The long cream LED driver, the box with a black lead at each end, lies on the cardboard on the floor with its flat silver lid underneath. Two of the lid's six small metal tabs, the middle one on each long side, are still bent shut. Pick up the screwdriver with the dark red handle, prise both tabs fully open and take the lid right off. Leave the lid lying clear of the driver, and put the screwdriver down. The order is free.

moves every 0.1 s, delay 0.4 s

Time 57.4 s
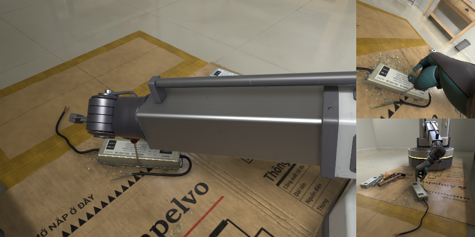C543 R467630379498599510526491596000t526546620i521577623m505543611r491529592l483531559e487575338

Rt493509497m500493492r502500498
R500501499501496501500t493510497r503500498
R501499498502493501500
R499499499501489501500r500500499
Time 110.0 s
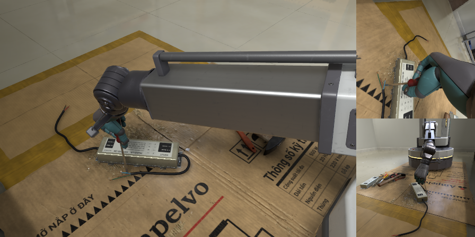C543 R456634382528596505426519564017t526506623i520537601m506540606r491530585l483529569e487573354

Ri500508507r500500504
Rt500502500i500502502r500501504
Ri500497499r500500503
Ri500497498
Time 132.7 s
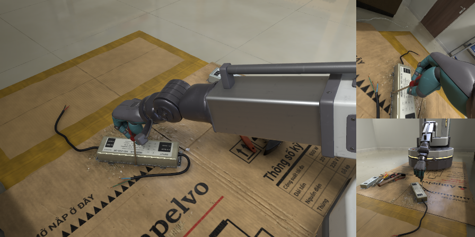C543 R463630380487598514417482553007t511516625i520538608m505536603r492527584l483529564e515577349

R498500502497519495500
R499497502497522496500
R500495502498519499500
R500495500499511500500
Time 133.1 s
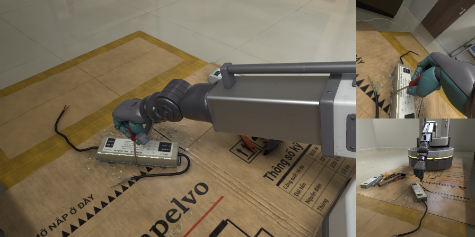C543 R463630380488598514418482554007t511515625i520538608m505535604r492527584l483529564e513576348

R499497500500503500500
R499500500500495500500
R498501499500491501500
R499501499500491501500
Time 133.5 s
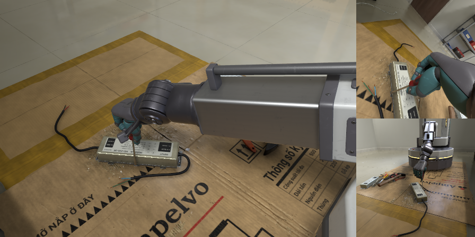C543 R463628381496599513435487574006t513516625i520539608m506535604r492527584l483529564e507574345

R499501500500493500500
R499503500500496500500
R499504500499497501500
R500504500500498501500
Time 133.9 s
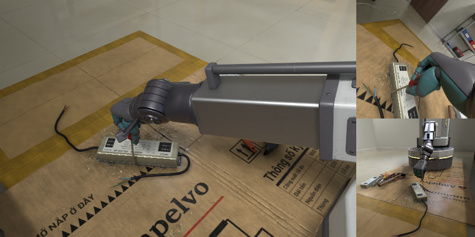C543 R463628380495599513430487570006t514516625i520539608m506535604r492527584l483529564e509574346

R500505500500498501500
hold
hold
R500505500500500501500
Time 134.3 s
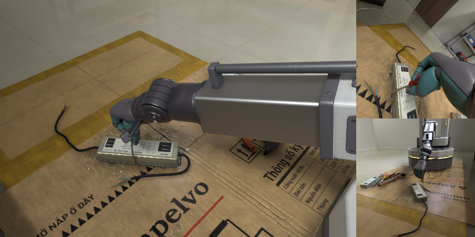C543 R462629380493599513425487565006t514516625i520539608m506534603r492527584l483529564e510575347

hold
hold
R500500499500500500500
R500497499500499500500
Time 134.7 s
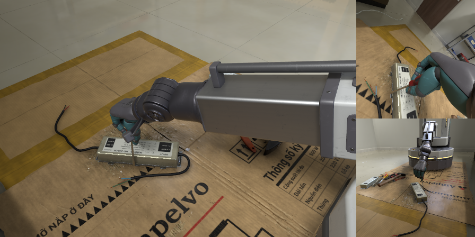C543 R462629380493599513424486564006t514516625i520539608m506534603r492527584l483529564e510575348

R500497499500496500500
R500497500501492500500
R500499499501488501500
R500500499501485501500
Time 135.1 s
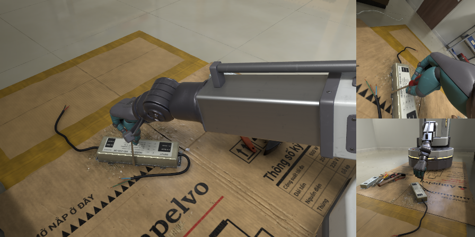C543 R462629380493599513424487563006t514516625i520539608m506534603r492527584l483529564e510575347

R500500498501483501500
R499499498501483501500
R500499498501484500500
R500500498501486500500
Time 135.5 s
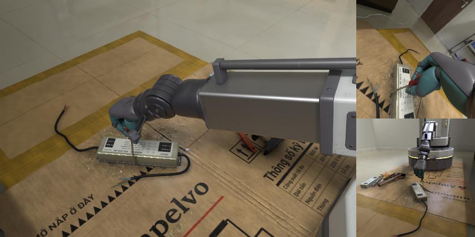C543 R462628380491599513416486553006t514516625i520539608m506534603r492527584l483529564e513574350

R500500499501489501500
R500500500501493501500
R500500500500496500500
hold
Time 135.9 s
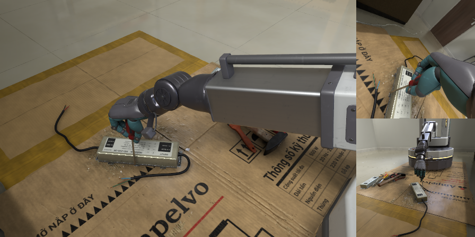C543 R462628379488599512406484532006t514516625i520539608m506534603r492527584l483529564e515575355

hold
R500500500501504500500
R501501500501507500500
R501501500501506500500
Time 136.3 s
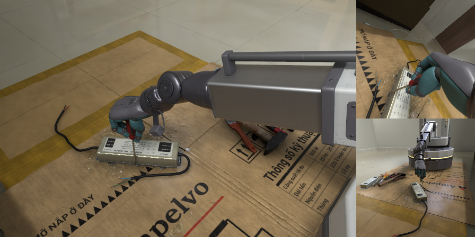C543 R462628378486598512404484523006t514516625i520539608m506534603r492527584l483529564e516575357

R501501501
R500501500502501500500
R500501500502500500500
R500501500502500500500
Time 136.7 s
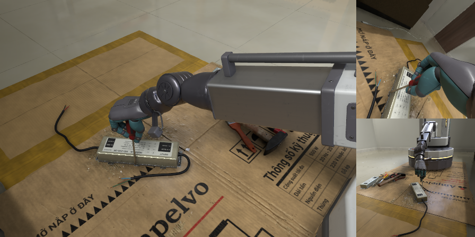C543 R462628378487598513405483528006t514516625i520539608m506534603r492527584l483529564e516575354

R500503500
R500505501500500501500
R500507501
R500509501499500501500
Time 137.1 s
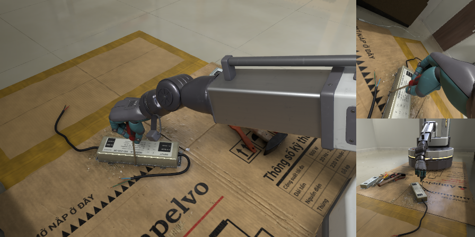C543 R462629379487598516406483529006t515516625i520539609m506534603r492527584l483529564e516576353

R500510501500500502500
hold
R500510500
Rt499528495m500503499
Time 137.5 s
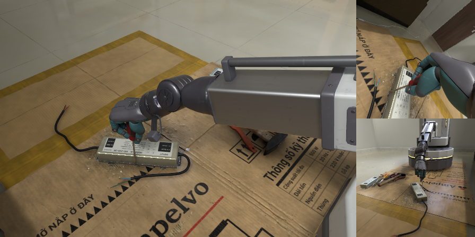C543 R462629379486598515406482529006t515516625i520539608m506533602r492527584l483529564e516576354

Rt497528495m499504499
R499510500500499501500t495528494m499505499
R499511501498499502500t493528494m499503498
R500512503497499502500t493529494m500499498
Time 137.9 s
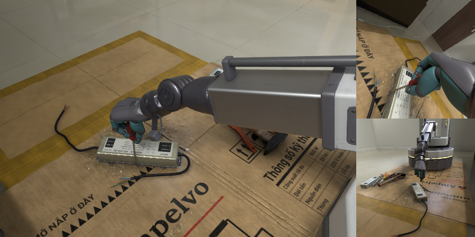C543 R462629379486598515406482529005t515516625i520539608m506533602r492527584l483529564e516577354

R500512502497496502500t493529494m501495499
R500512501497493503500
R500512500497488503500
R500512499498484504500t511523497m500497499
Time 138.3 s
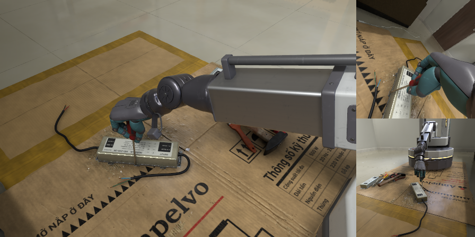C543 R462629379486598511406483530007t511517625i520539608m505538601r492527584l483529564e516576356

R500512497499482505500t515522497m500496498
R501511496499482507500t518522497m500495496
R502511496499483507500t519522497m501495495
R502511495500483508500t520522497m501496494
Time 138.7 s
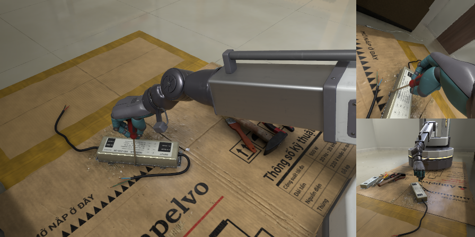C543 R462629379482598505403482516002t505521624i520540609m505535602r492527584l483529564e517577362

R502511495500483508500t519522496m501497494
R502511495499484507500
R501511496499490505500
hold
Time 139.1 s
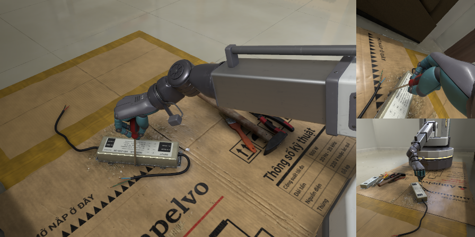C543 R463629379475597501404475493002t511520625i520540609m506533601r492527584l483529564e520579369

R499511496498499502500
hold
R498510496
R496507496499502498500
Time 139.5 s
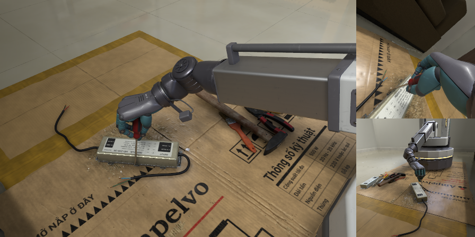C543 R464629378470595498407470478003t515519625i520541609m506533600r492527584l483529564e521581374

R493503497501506495500
R492500498502509493500
R494496500502512494500t497522495m499502503
R497495501503515496500t490511497
R500497501503518498500t492511497
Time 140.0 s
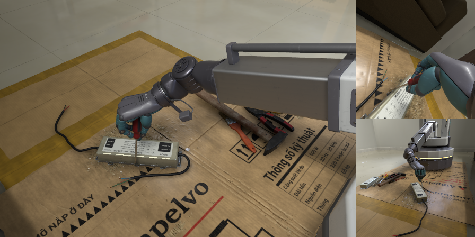C543 R463629378473596499406473480003t516519625i520541609m506533600r492527584l483529564e519579372

R501500500503520498500t497511497
R501501500503520498500
R501501500503519499500
R501500501503519499500
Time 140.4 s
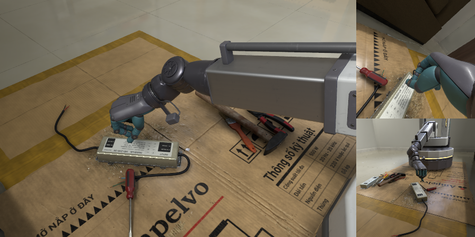C543 R461628378481598507402481497000t522532624i519536607m505533601r492527584l483529564e517576364

R501500500503518498500t498511497
R500500500502517498500
R500500500502513499500
R500500501502508500500
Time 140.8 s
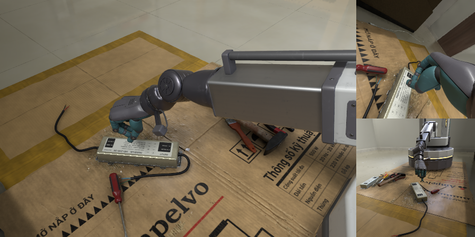C543 R462628379487598515404483524000t522532624i519536607m505534601r492527584l483529564e516575354

hold
R500500500500501500500
hold
hold
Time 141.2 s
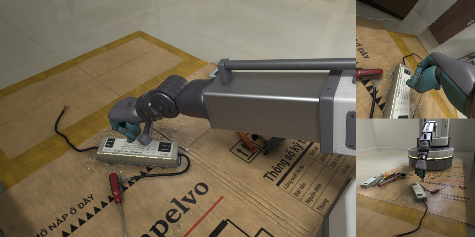C543 R462628379492598520411484543000t522532624i519536607m505534601r492527584l483529564e513575348

Rt497505498i501509507m500510510r500502498l500501503
Rt495500499i503521513m500516515r500503499l500502505
Rt494496499i503528514m501525517r500503496
Rt496492499i502525509m501525512r500502498l499502504
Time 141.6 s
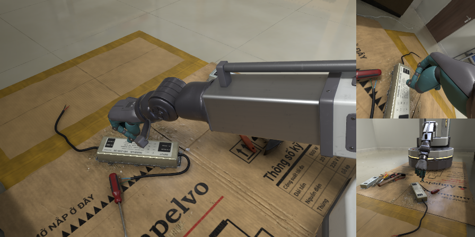C543 R462628379493598521412484544000t522532624i519536607m505534601r492527584l483529564e513575348

Rt498490499i502524505m501522507r500502497
Rt499489499i501521502m500514503r500501497
Rt499489500i501516501m500514501
Rt499488501i500513500m500514501
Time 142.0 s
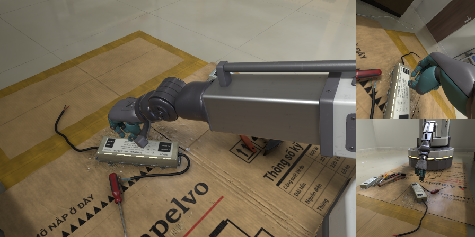C543 R462628379493598521412484544016t517530623i522563621m506558619r492530581l483531569e513575348

Rt500489500i500511499m500514500
Rt500490500i500512498m500513500
R500501498500499500500t500507499i500494500m500495500
R499502496500496499500t500506499i500489500m500493500
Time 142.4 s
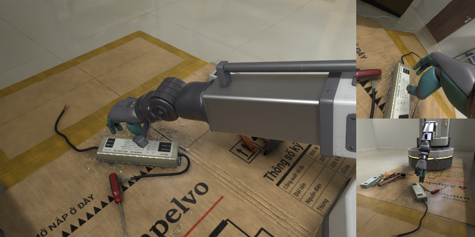C543 R462628379493598521412484544050t515517622i524585623m506578623r492531578l482532570e513575348

R497504492501492498500i500489501m500489500
R496506487502487498500t500500499i500494500m500496500
R495508484502484497500t500501500i500494500m500496500
R495508483501483497500t500504501
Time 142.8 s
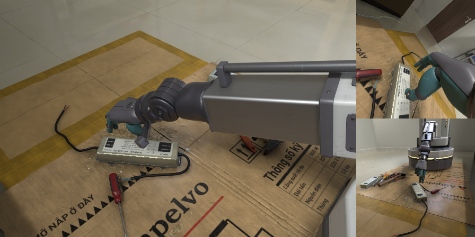C543 R462629378493598521411484542053t515515622i524586623m506581623r492531578l482532570e513575348

R495509482501483496500t500501501i500495500
R495509481502482496500t500502500
R494509482502482497500t500498500i500501500
R495508482501482497500t501509498i500495500m500495499r500500498l501500499
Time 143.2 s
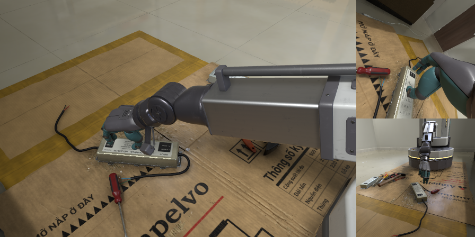C543 R460631372492597522403487522045t515517622i524578623m506575623r492531578l482532570e512577347

R495508482501483497500t500501500i500499500m501500500r500500499l500501501
R494508482502483496500t500506499i500497500m500498499l500501500
R494508483502484496500t499498501i500502500m500503501l500500501
R496507485501486497500
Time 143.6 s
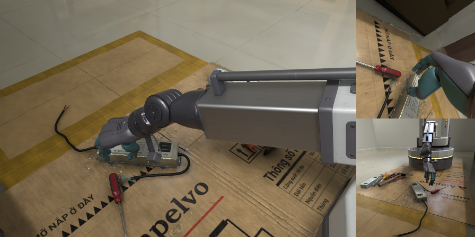C543 R458635364492597523400492497041t515519622i524575623m506574623r492531578l482532570e510579346

R497505489500489498500
R498503494500493499500m500501500
R499502497500496500500
hold
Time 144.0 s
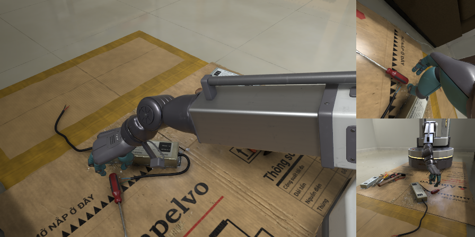C543 R456638357491597523403498474038t515521622i524574623m506574623r492531578l482532570e507581345

R500500500
hold
hold
hold
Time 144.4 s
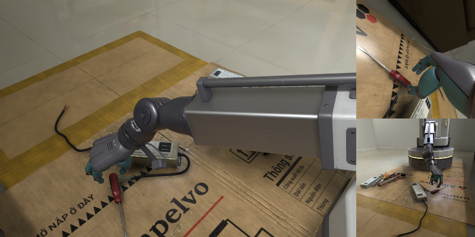C543 R455639355490597523406498467040t515520622i524575623m506575623r492531578l482532570e506581346

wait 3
R500507503
R499514505
R498519506
R497520506
R498519506
R498517504
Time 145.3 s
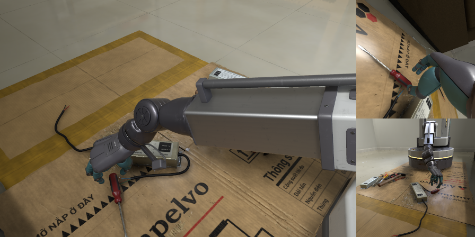C543 R455642357490597523406498467040t515520622i524575623m506575623r492531578l482532570e505584347

R499514502
R500511500
R500506500
hold
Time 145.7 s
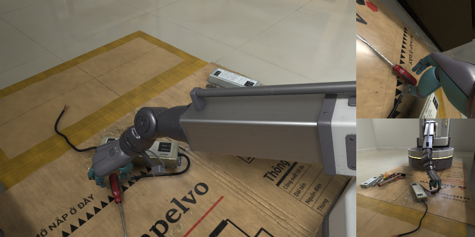C543 R454650359490597523406498467040t515520622i524575623m506575623r492531578l482532570e504591349

R500503500500500500500t501499500
hold
hold
Rt501501500i500499500m500498500
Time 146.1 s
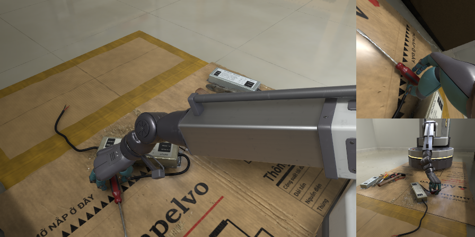C543 R454652359491597523406499467040t514521622i524575623m506575623r492531578l482532570e504593349

Rt501505500i500495500m500495500
Rm500495500
Ri500495500m500495500
Rt501505500i500495500m500495500
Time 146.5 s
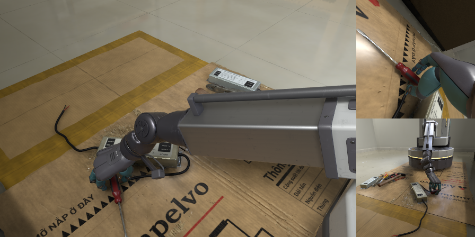C543 R454652359491597523406499467040t514520622i524575623m506575623r492531578l482532570e503593349

Rt501504500i500495500m500495500
Rt501505500i500495500m500495500
Rt501505500i500495500m500495500
Rt501506500i500495500m500494500
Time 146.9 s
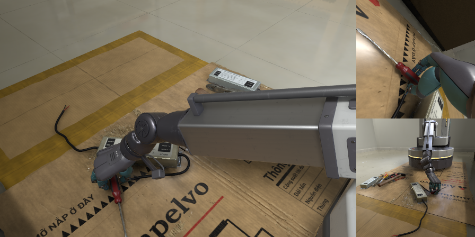C543 R454652359491597523406499467030t514524622i524569623m506569623r492531578l482532570e503594349

Rt501506500i500495499m500494500
Rt501507499i500495499m500494499
Rt501505499i500499500m500498499
Rt501506498r500499497l501500498
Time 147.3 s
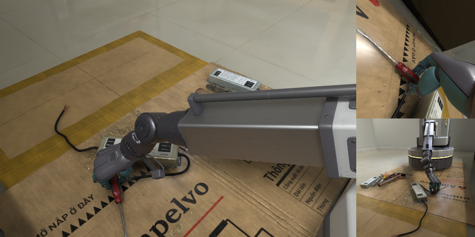C543 R454652359491597523406499467022t514526623i524563623m506563623r492531578l482532570e503594349

Rr500499496l501500497
hold
Ri499498500r500499497l501500498
hold
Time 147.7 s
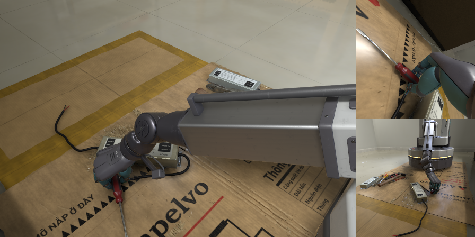C543 R454652359491597523406499467020t514526623i524562623m506561623r492531578l482532570e503594349

R500500500
R501492498499500500500
R501482496497500499500
R502472495496500499500m500497499r500500498l501500500
R503466494496500498500
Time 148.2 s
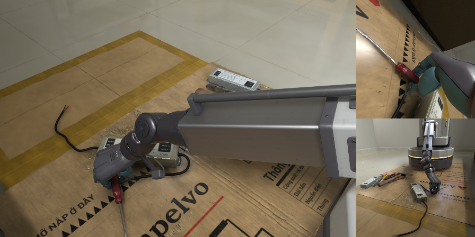C543 R454652359491597523406499467020t514527622i523562623m506561623r492530574l482532566e503594349

R503465492495500498500
R503465491494500498500
R504466491493500498500
R505466489492500497500
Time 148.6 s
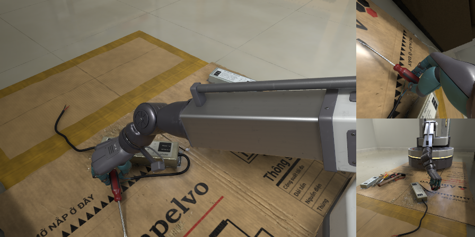C543 R455642357492598519405499467020t515527622i523562623m506561623r492530573l483531566e504584349

R505467487490500496500
R505467486489499496500
R505468486488499496500
R505471486490500497500
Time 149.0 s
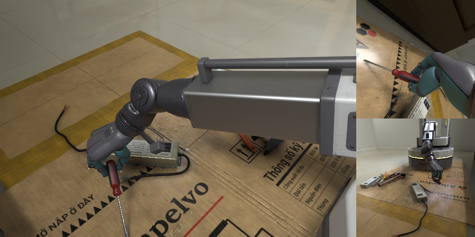C543 R457628352495599509405499468020t515527622i523562623m506561623r492530573l483531566e505571349

R504481489496500499500
R503492492503500501500
R502502495508500503500
R501507497509500503500
